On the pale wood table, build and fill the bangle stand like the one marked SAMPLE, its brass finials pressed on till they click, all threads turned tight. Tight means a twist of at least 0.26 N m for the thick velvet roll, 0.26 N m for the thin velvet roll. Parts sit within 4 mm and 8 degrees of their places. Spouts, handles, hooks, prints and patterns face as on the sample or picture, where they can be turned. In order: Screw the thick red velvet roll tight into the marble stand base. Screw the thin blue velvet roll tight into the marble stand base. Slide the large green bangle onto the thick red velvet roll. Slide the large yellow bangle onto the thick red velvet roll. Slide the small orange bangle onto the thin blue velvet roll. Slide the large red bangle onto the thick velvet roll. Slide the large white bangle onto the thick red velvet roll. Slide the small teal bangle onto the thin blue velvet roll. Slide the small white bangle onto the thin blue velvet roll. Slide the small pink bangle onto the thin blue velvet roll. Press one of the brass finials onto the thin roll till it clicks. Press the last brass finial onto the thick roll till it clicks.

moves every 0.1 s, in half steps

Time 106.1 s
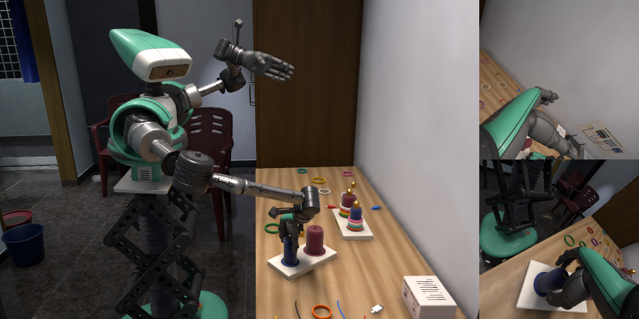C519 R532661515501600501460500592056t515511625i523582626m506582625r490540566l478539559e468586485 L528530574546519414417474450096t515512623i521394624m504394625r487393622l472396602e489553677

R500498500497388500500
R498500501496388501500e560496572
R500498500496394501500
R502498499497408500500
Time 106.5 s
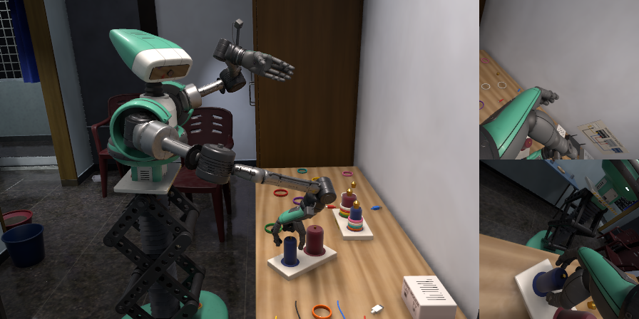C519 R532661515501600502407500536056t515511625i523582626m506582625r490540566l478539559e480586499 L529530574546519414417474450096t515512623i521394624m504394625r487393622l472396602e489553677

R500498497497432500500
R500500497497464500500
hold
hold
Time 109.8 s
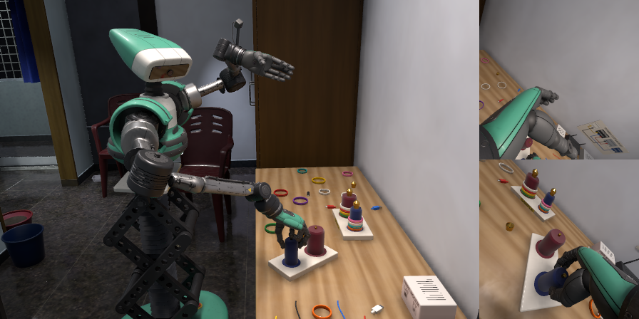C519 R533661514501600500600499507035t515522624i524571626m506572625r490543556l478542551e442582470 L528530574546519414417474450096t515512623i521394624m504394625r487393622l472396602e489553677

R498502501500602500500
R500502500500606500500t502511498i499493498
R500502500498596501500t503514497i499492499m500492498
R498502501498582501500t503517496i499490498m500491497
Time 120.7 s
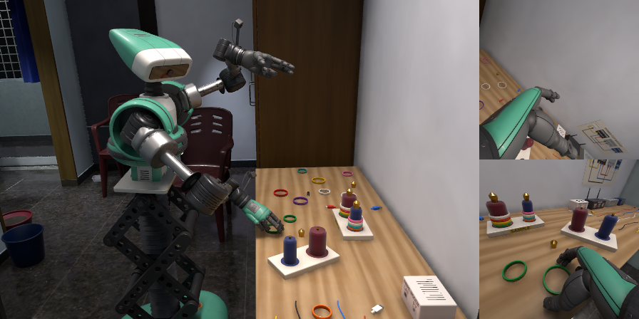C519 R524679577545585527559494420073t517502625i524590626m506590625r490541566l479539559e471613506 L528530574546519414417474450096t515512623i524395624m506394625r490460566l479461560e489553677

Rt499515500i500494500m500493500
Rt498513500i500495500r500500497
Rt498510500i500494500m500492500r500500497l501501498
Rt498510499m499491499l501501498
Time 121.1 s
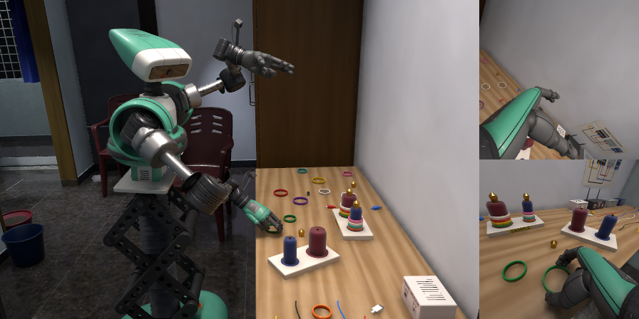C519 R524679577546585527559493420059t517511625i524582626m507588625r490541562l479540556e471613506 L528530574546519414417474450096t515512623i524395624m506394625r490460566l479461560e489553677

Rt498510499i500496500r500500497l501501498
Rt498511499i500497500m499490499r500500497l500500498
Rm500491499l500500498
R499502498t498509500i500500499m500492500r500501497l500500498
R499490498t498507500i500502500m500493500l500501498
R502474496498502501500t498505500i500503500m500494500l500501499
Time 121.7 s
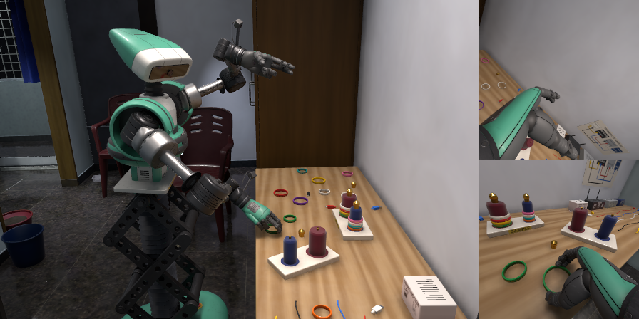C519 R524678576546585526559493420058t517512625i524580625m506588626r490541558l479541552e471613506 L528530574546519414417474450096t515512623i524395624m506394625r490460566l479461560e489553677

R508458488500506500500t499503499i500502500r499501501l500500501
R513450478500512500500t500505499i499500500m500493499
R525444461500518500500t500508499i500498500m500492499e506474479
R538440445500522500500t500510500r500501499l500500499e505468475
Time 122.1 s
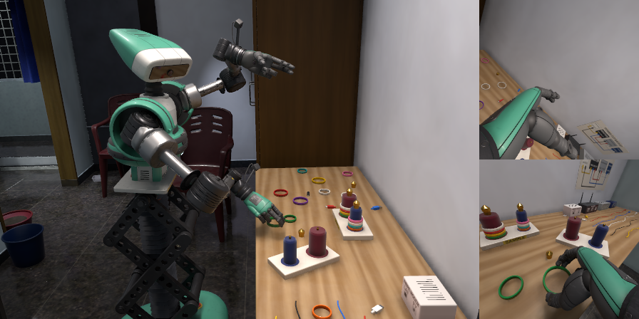C519 R527668571547585522552493415059t516510624i523581625m506587625r490542559l478541553e472609503 L528530574546519413417474450096t515512623i524395624m506394625r490460566l479461560e489553677

R544440434500526500500t500509500e501470473
R548444426500530500500t500506500m500494499e499472477
R549448425500532500500t500505500i500501500r500499500l501500501e502474480
R551450424500532500500t501504500i500502500m500495500r500499502e503476485
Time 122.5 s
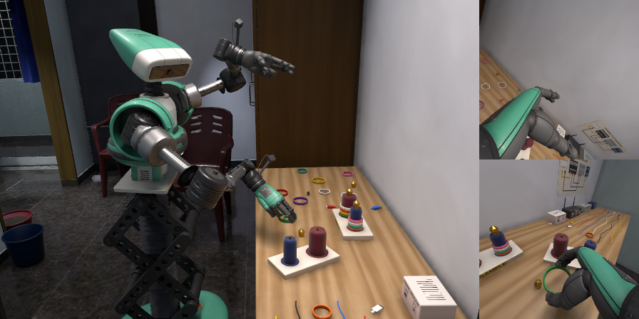C519 R537656556551585513534494406058t516511625i524580625m506587625r490543558l478541552e472603498 L528530574546519413417474450096t515512623i524395624m506394625r490460566l479461560e489553677

R552454422500532500500l501499502e503478487
R552458422500532500500t500505500i500501500m500494500r500499502e502478490
R552464422500530500500t500508499i500499500m500493499r500500501l500500501e505480493
R549472425500526500500t500510499i500498500m499492499r500501499l500501499
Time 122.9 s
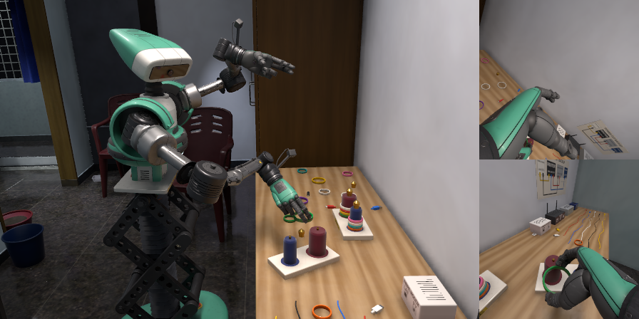C519 R548648539552585501512494401059t517510625i524582625m506587626r490541560l479540554e473598496 L528530574546519414417474450096t515512623i524395624m506394625r490460566l479461560e489553677

R544484434499522498500r500501498l500501498
R535498448499516498500t500508500m500493499r500501497
R521512466500510500500t499506500i500501500m501494499
R510516484500506500500t499504500r499500500
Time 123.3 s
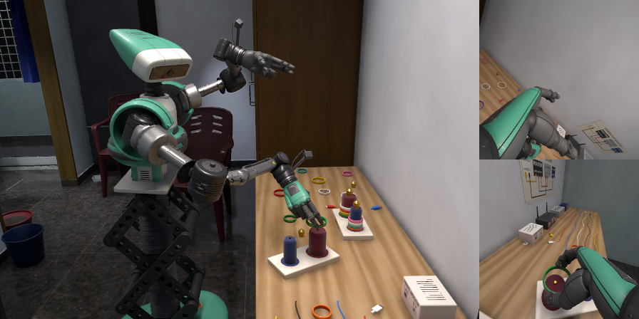C519 R556647528552585495499494400058t517511625i524580625m506587626r490543557l478541552e473597495 L528530574546519414417474450096t515512623i524395624m506394625r490460566l479461560e489553677

R503512495t499503500i500502500m500495499r500499502l500500502
R500504500499502498500r500499503
R500500500t500506500m500495499l501499502
Rt500509499i500498500m500493499
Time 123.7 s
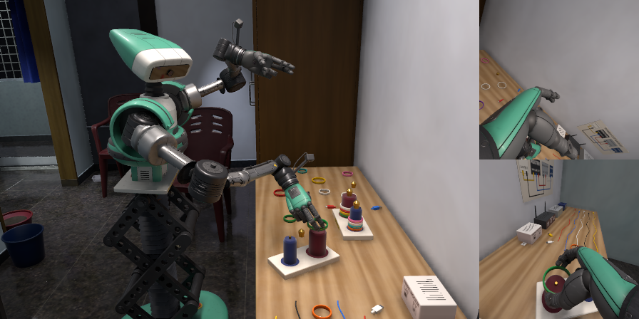C519 R556648527552585493497494400060t517510625i524582625m506587625r490542560l478541554e473598496 L528530574546519414417474450096t515512623i524395624m506394625r490460566l479461560e489553677

Rt500512499i500497500m500492499r500501498l500500499
Rl500501498
R500502503t500508499i500499500m500493499r500501497
R499508506t499506500i500501500m500494500
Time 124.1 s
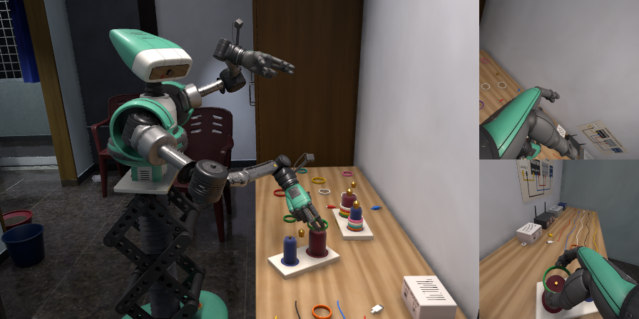C519 R556649527552585493497494400057t517511624i524579625m506587625r490542558l478541553e473598496 L528530574546519414417474450096t515512623i524395624m506394625r490460566l479461560e489553677

R499518506t499504500i500502500r500499500
R501528504t499503500i500503500m500495500r500499502l500500501
R501536502t499503500r500499503l501499502
R500542500l501499503e501510510
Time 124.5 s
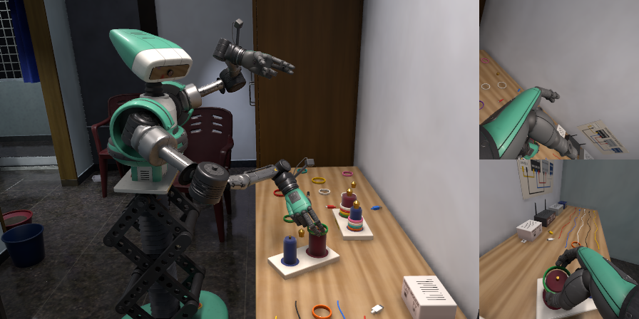C519 R556654528552585493497494400060t517510625i524582625m506587626r490541559l478541553e473601498 L528530574546519414417474450096t515512623i524395624m506394625r490460566l479461560e489553677

R500548500t500507500i500499500m500494499e501510510
R500550500t500510499i500498500m500493499r500500499l500500499
R498552501t500511499i500496500m500492499r500501498
R498546501r500501497l500501498
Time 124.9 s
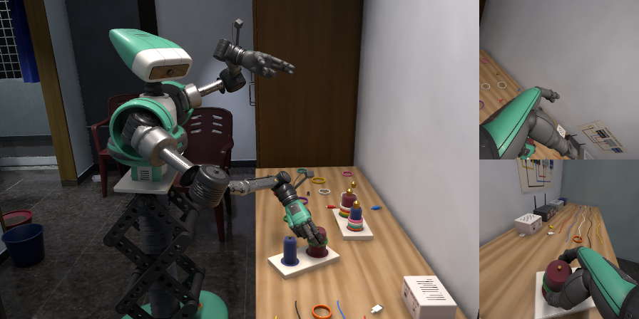C519 R557665528552585493497494400059t517511624i524582625m506587625r490542560l479540554e473604501 L528530574546519414417474450096t515512623i524395624m506394625r490460566l479461560e489553677

R498540501t500508500i499497500l500501498
R498532501t500507500i499498500m500493499r499501498
R498524501t500505500i499500500m500494499r500500499
R498516501t500505500r500500501l500500501
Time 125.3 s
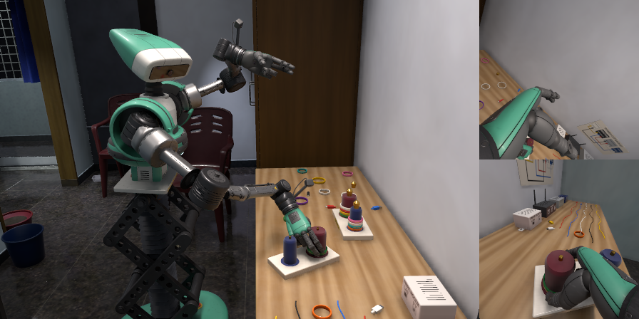C519 R556672528552585493497494400059t517511625i523582625m506587625r490543557l478541552e473607503 L528530574546519414417474450096t515512623i524395624m506394625r490460566l479461560e489553677

R500510500i500499500
Rt500508499i500497500m500493499
Rt500511499i500496500m500492499r500500499l501500499
hold
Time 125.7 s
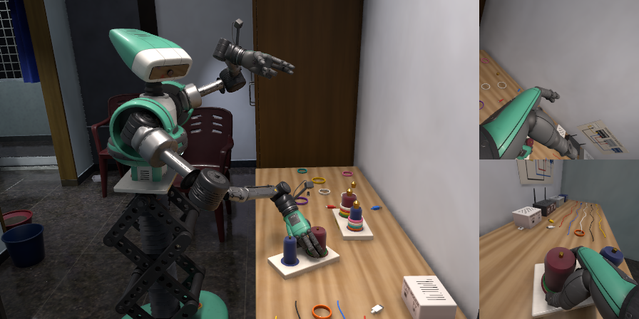C519 R556673528552585493497494400058t517511624i523582625m506587625r490542558l478541553e473608503 L528530574546519414417474450096t515512623i524395624m506394625r490460566l479461560e489553677

Rt500509499r500501498
Rt500505500i500499500m500496500r500500499
Rt500499500i500501500m500499500r500500501l499500501
Rm500501500
Rt500499500i500502500m500502500l500500501
Rt500498500i500502500m500503500
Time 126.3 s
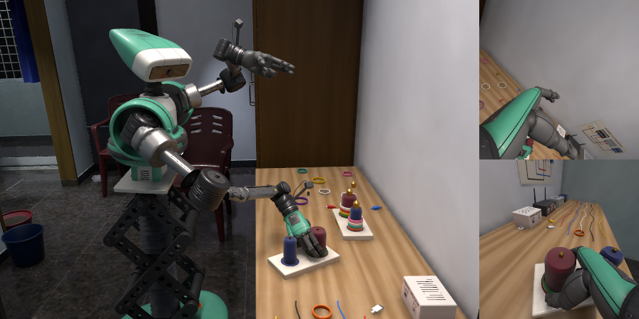C519 R556673528552585493497494400062t517509624i523583626m506589625r490542558l478541553e473608503 L528530574546519414417474450096t515512623i524395624m506394625r490460566l479461560e489553677

Rt500497500i500503500m500503500
Rt499491500i500510500m500509500r500499502l501499502
Rr500498503l500499504
Rt498494500m500505500r500499503l500500503
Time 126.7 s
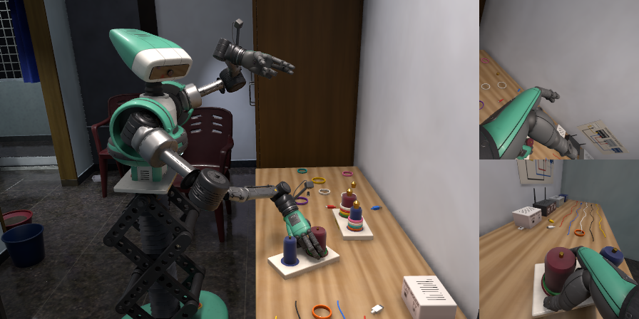C519 R557673528552585493497494400078t517502625i524593626m506597625r490541561l478540556e473608503 L528530574546519414417474450096t515512623i524395624m506394625r490460566l479461560e489553677

Rt498496500m500499500l500500503
R500492500m500497500r500500502
R498476501
R500456500t499500500r500500502l500500501e504478486
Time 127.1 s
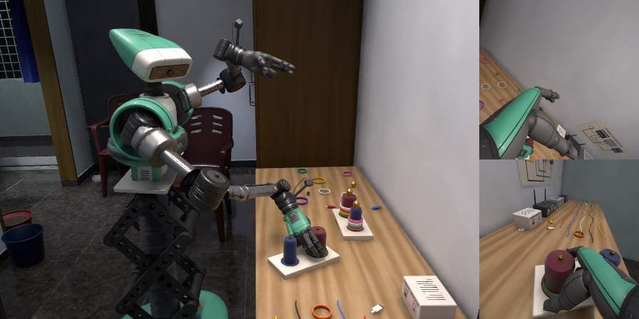C519 R556670528552585493497494400081t515499625i524594626m506594625r490541563l478540558e473607503 L528530574546519414417474450096t515512623i524395624m506394625r490460566l479461560e489553677

R500438500t500501500r500500502
R500426500l500500501
R500418500r500500502
R501422494
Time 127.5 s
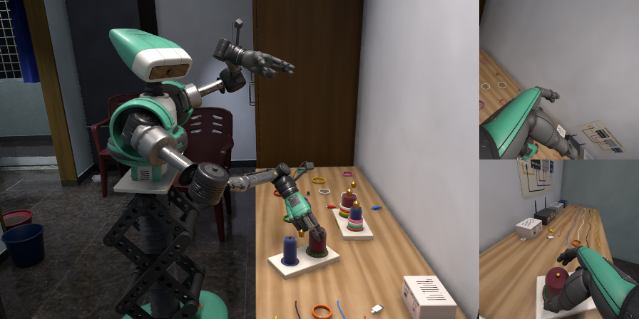C519 R556654528553585493497494400079t515500625i524594626m506594625r490541565l478540559e473601499 L528530574546519413417474450096t515512623i524395624m506394625r490460566l479461560e489553677

R503436485501498502500r500499501l501499501e497468474
R505452465504496502500
R507466440507494502500
R508480425507492502500
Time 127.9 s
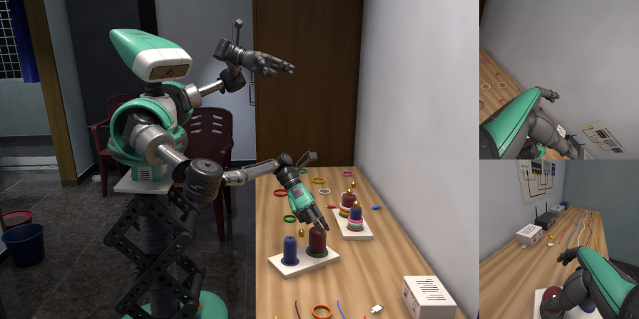C519 R558645519552586498501497400079t515500625i524594626m506594625r490540566l479539560e471595491 L529530574546519413417474450096t515512623i524395624m506394625r490460566l479461560e489553677

R508494425505494503500
R507506440504496502500
R506514461503496500500
R502514480
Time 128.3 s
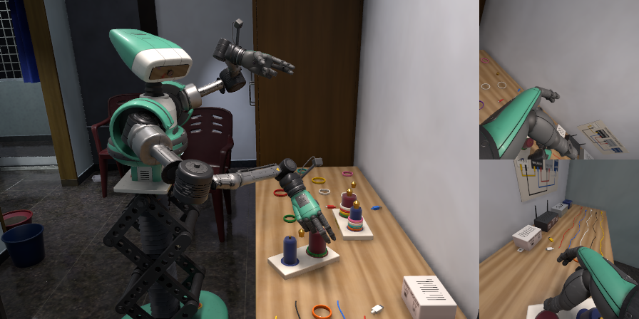C519 R559646508550586502505500400079t515500625i524594626m506594625r490540566l479539560e465594485 L528530574546519414417474450096t515512623i524395624m506394625r490460566l479461560e489553677

hold
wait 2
R500500500
hold
R500502500
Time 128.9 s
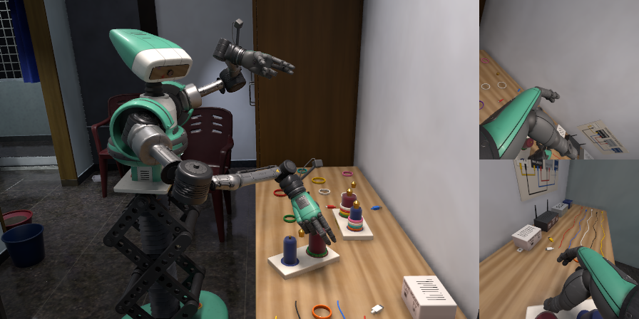C519 R559647508551586502505500400079t515500625i524594626m506594625r490540566l479539560e464594485 L528530574546519414417474450096t515512623i524395624m506394625r490460566l479461560e489553677

hold
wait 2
L500500500498500501500
L500504497495502507500
L502514493487506513500e499508506
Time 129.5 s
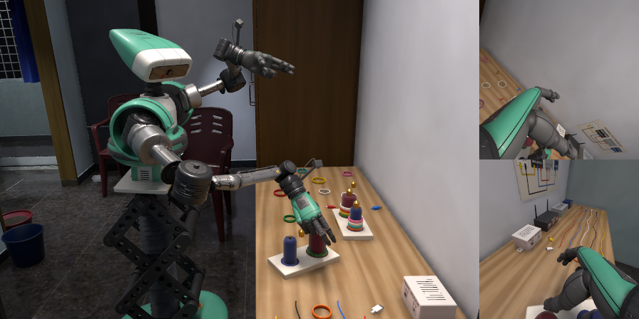C519 R559647508551586502505500400079t515500625i524594626m506594625r490540566l479539560e464594485 L528530573546519413418472451096t515512623i524395624m506394625r490460566l479461560e490553677

L505522488478508524500e501516510
Re503494500 L507530486468512537500e502526512
L509536482459514547500e503536510
L509534482448514559500e500538518
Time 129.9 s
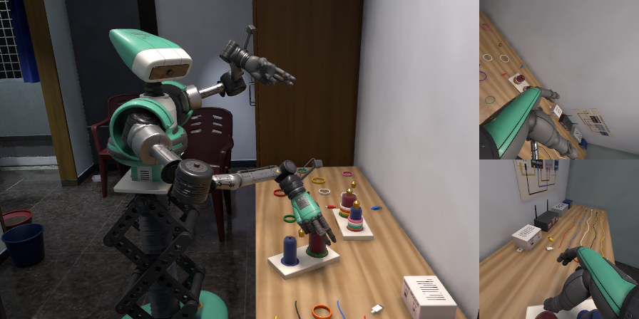C519 R559647508551586502505500400079t515500625i524594626m506594625r490540566l479539560e464593485 L529536570535509407425443467096t515512623i524395624m506394625r490460566l479461560e490558679

L507536484437512571500e498546520
L509528489429510583500e497554521
L517518496419508594500e492558525
L528512508411502606500e487562529
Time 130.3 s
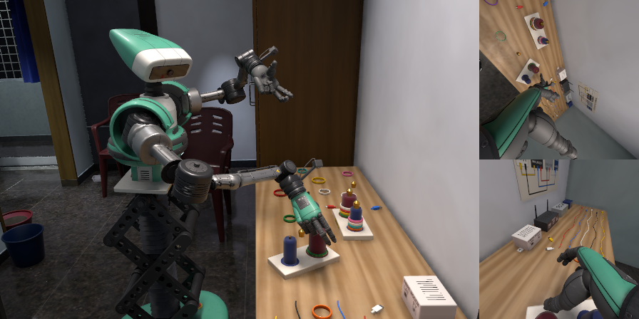C519 R559647508551586502505500400079t515500625i524594626m506594625r490540566l479539560e464593485 L532541567531479407470405512096t515512623i524395624m506394625r490460566l479461560e489569684

L543504527404498616500e483564530
L564502546398494624500e477566532
L587502570392488629500e472566532
L608514595387482633500e467566530
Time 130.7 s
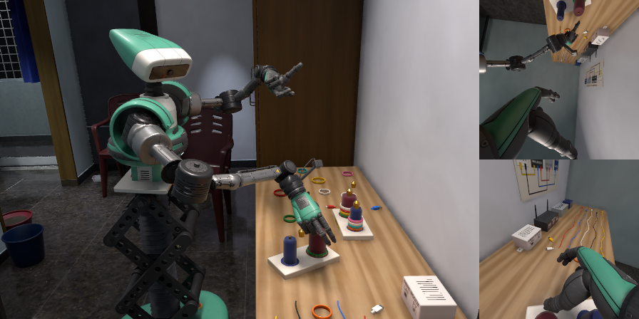C519 R559647508551586502505500400079t515500625i524594626m506594625r490540566l479539560e464593485 L546541577565461435542447574096t515512623i524395624m506394625r490460566l479461560e485582690

L625536622384478633500e463564531
L637564646380474631500
L640594667378466628500
L628626685378458620500
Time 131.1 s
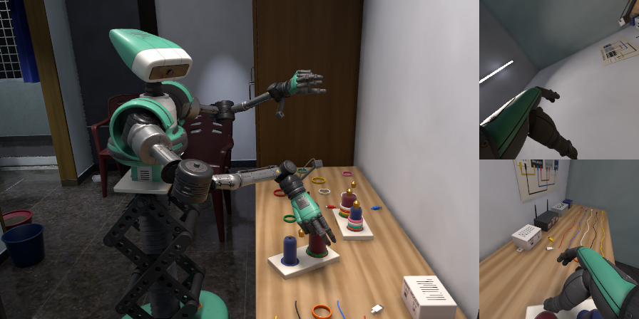C519 R559647508551586502505500400079t515500625i524594626m506594625r490540566l479539560e464593485 L575555608595502470523560577096t515512623i524395624m506394625r490460566l479461560e477594696

L609658696381452610500
L580682699385444599500e452542524
L548696695391438588500e452530524
L517698686402432579500e455522524
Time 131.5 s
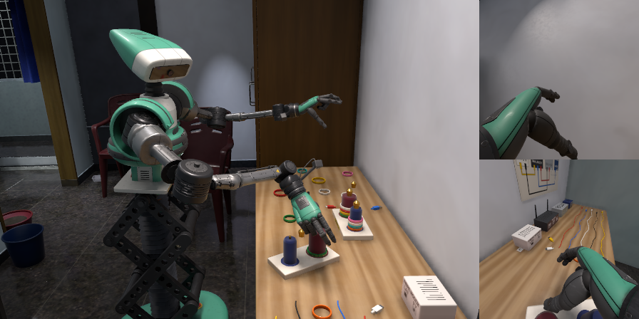C519 R559647508551586502505500400079t515500625i524594626m506594625r490540566l479539560e464593485 L592593649584551480448585500096t515512623i524395624m506394625r490460566l479461560e466602702

L486692671414430569500e460518521
L462682649425432560500e463514518
L447658630439434551500e467510514
L439636608452440543500e473508512
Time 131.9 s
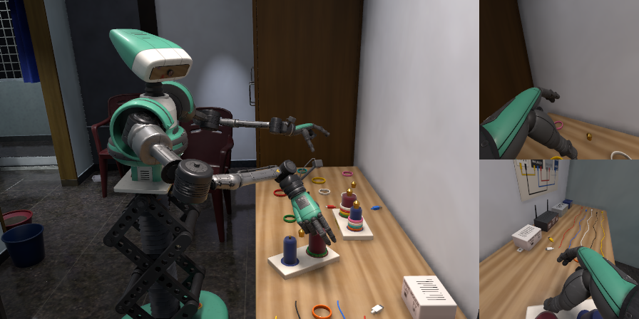C519 R559647508551586502505500400079t515500625i524594626m506594625r490540566l479539560e464593485 L585631681565573480436538433096t515512623i524395624m506394625r490460566l479461560e458605706

L439610582463450536500e476506509
L446582563473460527500e482502507
L459556545483470520500e488500505
L474534525489482512500
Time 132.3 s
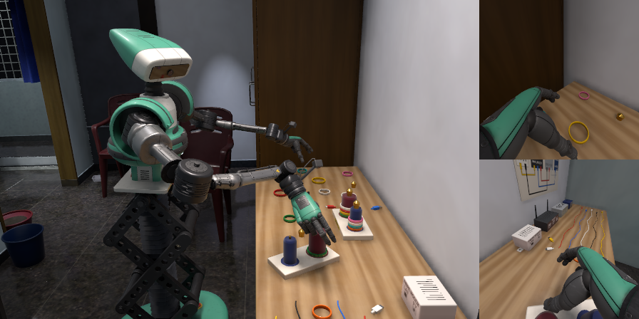C519 R559647508551586502505500400079t515500625i524594626m506594625r490540566l479539560e464593485 L574651696555581481455510411096t515512623i524395624m506394625r490460566l479461560e454606707

L489514509
L498502501
hold
hold
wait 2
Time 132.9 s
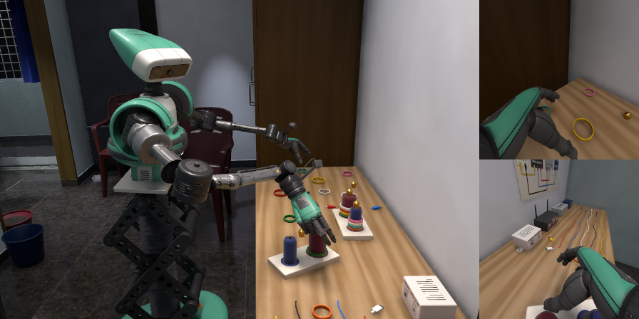C519 R559647508551586502505500400079t515500625i524594626m506594625r490540566l479539560e464593485 L572653697554582481458507410096t515512623i524395624m506394625r490460566l479461560e454606707

L505506496t500495501i500508501m500505500
L510516494t500490501m500511500
L516528492t500492501i500507501
L522536489t500494500i500504500m500505500
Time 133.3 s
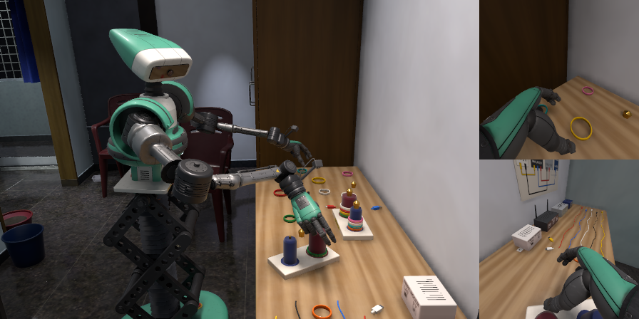C519 R559647508551586502505500400079t515500625i524594626m506594625r490540566l479539560e464593485 L575657696554582481458507410085t515503624i524403626m506404625r490460566l479461560e456608705

L525544487t500496501r500500499
L528546487t500488501i500507500m500505500r500500498l500500498
L531548487t500497500i499500500m500501500r500500499l500500499
L531546487t500502499i500499500
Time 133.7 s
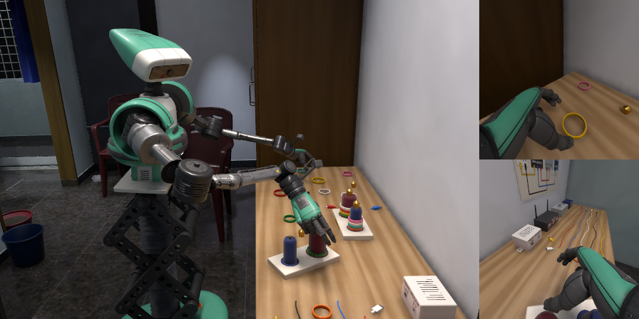C519 R559647508551586502505500400079t515500625i524594626m506594625r490540566l479539560e464593485 L581667693554582481458506410074t515496625i523407626m506406625r490460565l479461559e461613698

L529548488t500506499r500500501l500500501
L529546488
L528542490
L524534491
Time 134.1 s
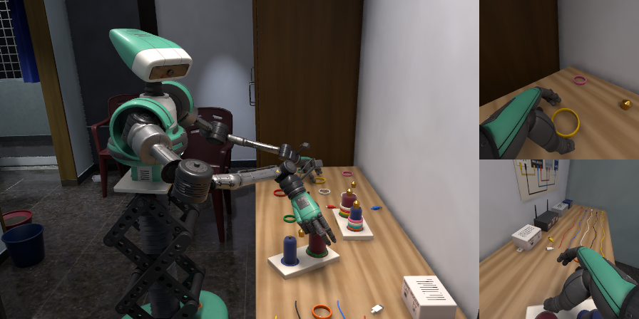C519 R559647508551586502505500400079t515500625i524594626m506594625r490540566l479539560e464593485 L587677691554582480458506410081t515501624i524406626m506405625r490460566l478461560e468617688

L516524494
L510514497
L504508499
hold
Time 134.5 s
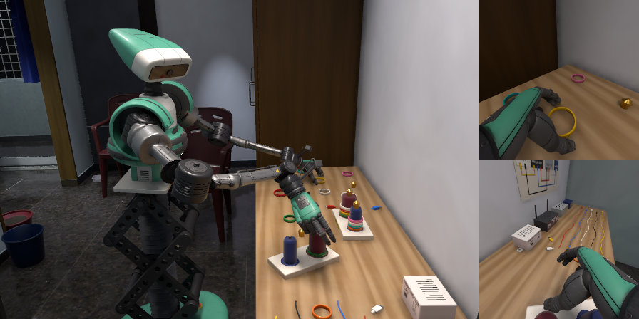C519 R559647508551586502505500400079t515500625i524594626m506594625r490540566l479539560e464593485 L589679690554582480458506410081t516501624i524406626m506405625r490460566l478461560e471617684

hold
hold
R501498489501502502500 Lt499493500i500505500m500506500
R501496476501504502500 Lt499488500i500511500m500511500
R499494459500508500500 Lt499495501i500501500m500502500
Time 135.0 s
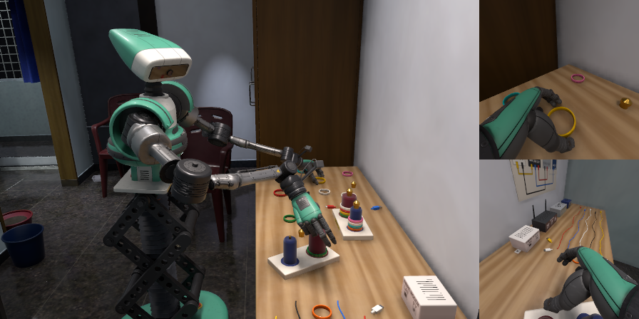C519 R559647504550586502502500400079t515500625i524594626m506594625r490540566l479539560e464593484 L589679690554582480458507410069t517495624i524413626m507410625r490460566l478461560e471617683

R498494447500510500500 Lt499490500i500502500m500504500r500499498l501500498
R499494436500512500500 Lt499487500i500504500m499507500r500500497
R498494429500514500500 Ll501500497
R499496436500514500500 Lt499489500i500506500m499508500r500500497
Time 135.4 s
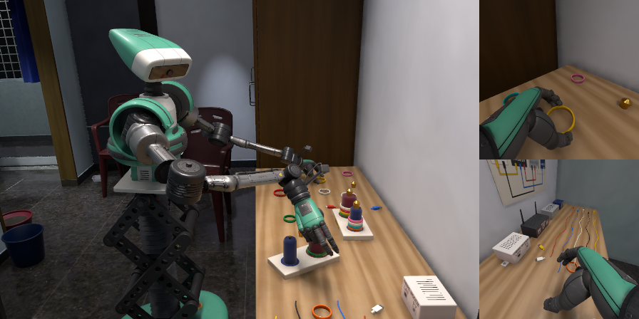C519 R558646490550586497493501400079t515500625i524594626m506594625r490540566l479539560e461592481 L589679690554582481458507410059t517488625i524416626m507411625r490460563l479461557e471617683

R498500444500512500500e494490492 Lt499491499i500505499m499510499r500500497l501500497
R500506463500508500500 Lt499491499i500504500
R499508477 Lt499490499m500511499r500500497l500500498
R498508491498502501500 Lt498492499m500510499l500500498
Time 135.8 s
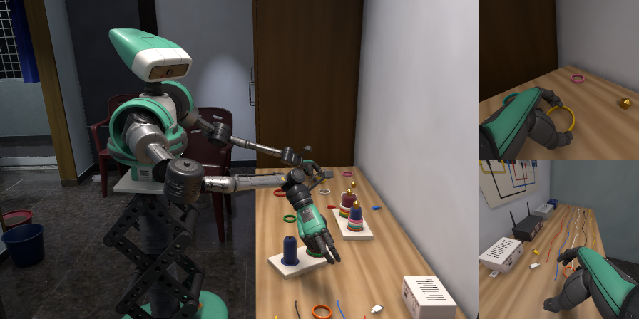C519 R558647483550586495488501401079t515500625i524594626m506594625r490540566l479539560e459591480 L589679690554582481458507410057t517487625i524420626m507411625r490460560l479461554e471617683

L498502501t498495500i500499500m500509500r500499497l500500498
L498490501t498497500m499508500l500499499
L499472498t498498500i500498500m499507500r500498500e495490522
L495452488500502500500i500498500r500499502l500499501
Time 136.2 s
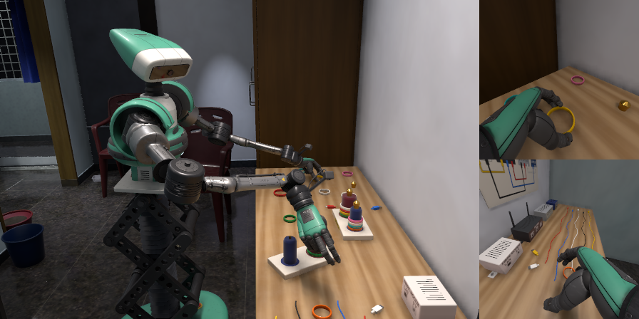C519 R558647483550587494488500401079t515500625i524594626m506594625r490540566l479539560e459591480 L589675689554582481458507410059t516489625i524419626m506413626r490459558l479460553e471616685

R500498500 L491440471500506500500t499495500i500499500l500500502
L485438448500508500500t500492499i500501499m500506499l500500501
L479440429500510500500t500490499i500502500m500507499r500499499l500500499
L475448414498512501500t500489499i500502500r500499498
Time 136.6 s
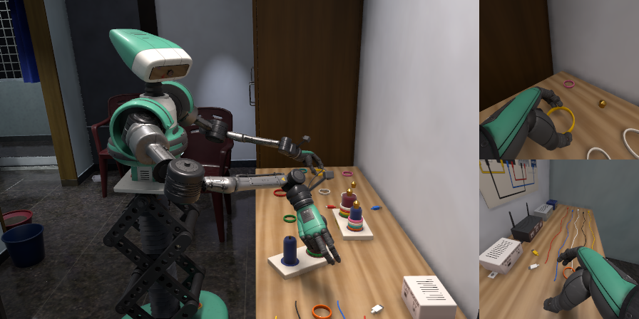C519 R558647483550587494488500401079t515500625i524594626m506594625r490540566l479539560e460591480 L586663677553582478453507412057t516488624i524419625m506412625r490458559l478460554e467615691

L474452407498512501500t500492499r500499497l501499498e494496508
L473458405500514500500t500494500i500499500e500498503
L473462402500514500500t500496500m501506500r499500500e502502496
L472468401500514500500t499497500i500498500r500501502l500501502e505506488
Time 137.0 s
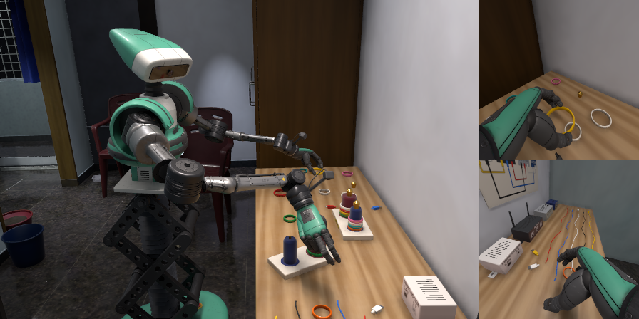C519 R558647483550587494488500401079t515500625i524594626m506594625r490540566l479539560e460591480 L580654657551582473445507417058t516489625i524419625m506413626r490458558l479459552e467615691

L474468400500514500500i500498500m500505500r500501503e508506485
L472470401500514500500r500501503l500501503
L472474401498514501500t500493500i500501500m500506499
L474474400498514501500t500491499r499500500l501500500
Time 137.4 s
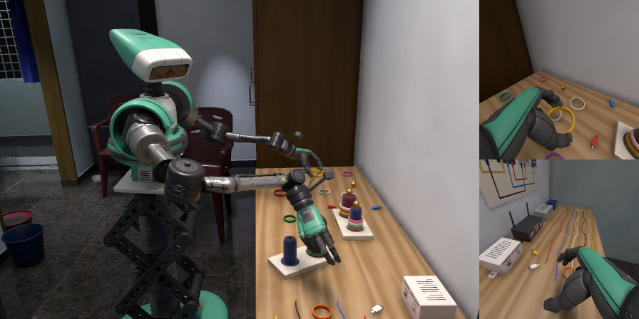C519 R558647483550587494488500401079t515500625i524594626m506594625r490540566l479539560e460591480 L574648636548582468437507423059t516489625i524418625m506413626r490459561l478460555e469617687

L472478398500516500500t501490499i500502500m500507499r500499498l500499498e517506467
L472480398500516500500t500491499e519506466
L471482399500514500500t500494500r500499498l500499498e519506461
L471484399500514500500t499496500i500499500m500507499r500500499e520508455
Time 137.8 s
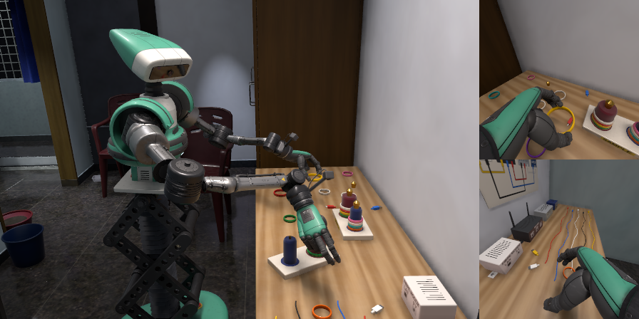C519 R558647483550587494488500401079t515500625i524594626m506594625r490540566l479539560e460591480 L568644614544582463429507430058t516488624i524419625m506412625r490458559l478459553e472619680

L472484398500514500500t500497500i500498500m500506499r500501501l501500501e519508451
L472488398498514501500m500505500r500501502l501501502e520508446
L472490398500512500500e518506443
L474494400500512500500t500493500i500501500m500505500e515504440
